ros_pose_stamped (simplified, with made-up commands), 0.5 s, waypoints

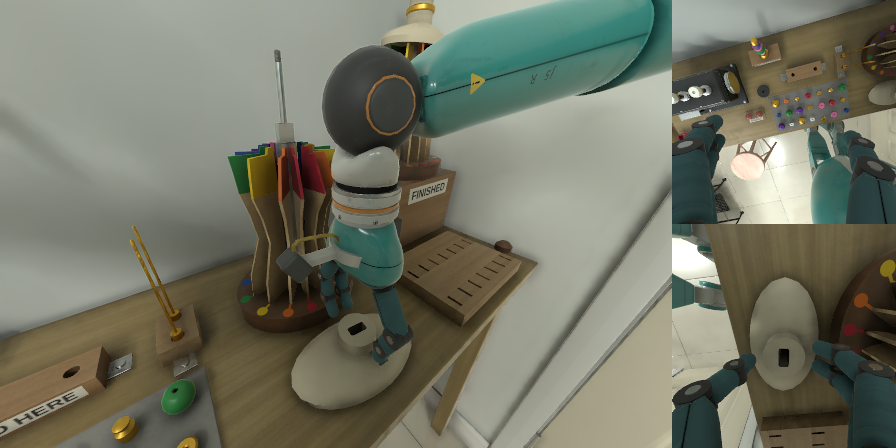R 363 -116 822, 0 0 -100, 97 24 0, 61, tips 0 -40 146, 12 39 146, -12 39 147. L 340 322 1126, 1 0 -100, 0 -100 0, 126, tips 0 75 145, 12 -74 147, -12 -74 147. Base. Head -19 27. Camera 194 -30 1054, 84 -29 -45, -32 -95 0
right_pose: {position: {x: 0.3631, y: -0.1159, z: 0.8217}, orientation: {x: -0.617, y: -0.787, z: 0.002, w: 0.001}}
right_gripper: {position: 0.0613}
right_thumb: {thumb_x: 0.0000, thumb_y: -0.0396, thumb_z: 0.1457}
right_index: {index_x: 0.0115, index_y: 0.0387, index_z: 0.1463}
right_middle: {middle_x: -0.0115, middle_y: 0.0388, middle_z: 0.1465}
left_pose: {position: {x: 0.3400, y: 0.3220, z: 1.1265}, orientation: {x: 1.000, y: 0.001, z: 0.005, w: 0.002}}
left_gripper: {position: 0.1261}
left_thumb: {thumb_x: 0.0000, thumb_y: 0.0751, thumb_z: 0.1454}
left_index: {index_x: 0.0115, index_y: -0.0741, index_z: 0.1465}
left_middle: {middle_x: -0.0115, middle_y: -0.0741, middle_z: 0.1465}
base: {forward: 0.0000, left: 0.0000, turn_left: 0.000}
head: {pan: -0.330, tilt: 0.471}

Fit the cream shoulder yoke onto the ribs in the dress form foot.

right_pose: {position: {x: 0.3631, y: -0.1159, z: 0.8137}, orientation: {x: -0.617, y: -0.787, z: 0.002, w: 0.000}}
right_gripper: {position: 0.0552}
right_thumb: {thumb_x: 0.0000, thumb_y: -0.0347, thumb_z: 0.1457}
right_index: {index_x: 0.0115, index_y: 0.0337, index_z: 0.1463}
right_middle: {middle_x: -0.0115, middle_y: 0.0338, middle_z: 0.1465}
left_pose: {position: {x: 0.3400, y: 0.3220, z: 1.1265}, orientation: {x: 1.000, y: 0.000, z: 0.000, w: 0.000}}
base: {forward: 0.0001, left: -0.0004, turn_left: 0.001}
head: {pan: -0.329, tilt: 0.469}
